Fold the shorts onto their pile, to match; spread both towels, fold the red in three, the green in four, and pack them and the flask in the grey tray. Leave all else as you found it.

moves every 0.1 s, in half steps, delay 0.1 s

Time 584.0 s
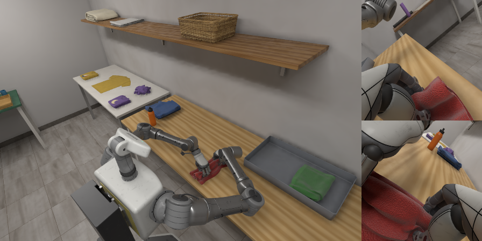C536 R541776495495600507443491581016t517540632i524571635m506573635r489570632e561724385 L511776474506600493442509581011t517459632i524432635m507430634r489431632e413712522

R502506498500500500500t502524490m500490497 Lt502476490m499509498r500504500
Rt502524490i498482494m500489497 Lt502475489i498517494m500509497
R501506496t502524489r500496499 Lt502475489m500509497r500504499
Rt502524489i498481494m500489496 Lt502475489
Rt502525490 Lt502475489
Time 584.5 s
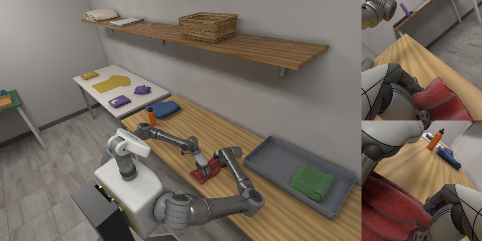C536 R541776495495600508443491581015t517540632i525570635m506572636r489570632e561724385 L511776474506600493442509581011t517459632i524432635m506431635r489433632e413712522

Rt502525490r500496499 Lt502475489
Rt502525489r500495499 Lt502475489
Rt502525489m499489496 Lt502475489
Rt502525489i497481493r500493498 Lt502475489
Rt502525489 Lt502475489
Rt502526489r500493497 Lt502475489
Rt502526489 Lt502475489
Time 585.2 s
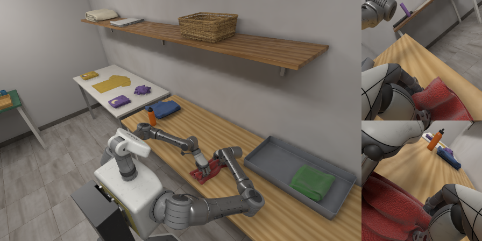C536 R541776495495600508442491581015t517540632i524570635m506572635r489567631e561724385 L511776474506600493442509581011t517459632i524432635m506431635r489433632e413712522

Rt502526489m500489496 Lt502475489
Rt502526489r500496499 Lt502475489
R502504498t502526489 L498504500t502475489
R502498498t502526489 L498498500t502475489
R502490498t502526489r500495498 L498488500t502475489
R502478498t502526489e507482505 L498476498t502475489m500509497
R500466498t502525489 L498466498t502475489i498517494
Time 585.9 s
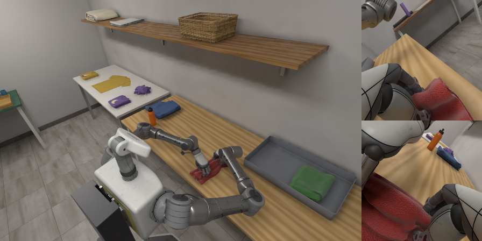C536 R541775495495600507443491581014t517540632i524570635m506571635r488567631e561723385 L511775474505600493442508581011t517459632i524433635m506431635r489433632e413711523

R500460500498500498500t502525488 L498460498t502474489r500503499
R498458500t502525489 L498460498502500502500t503474489
R498458500t502525489 L498460498t503474489i498517494
R500458500t502525489 L498460498t503474489i498518494m499509497r500504499e505472505
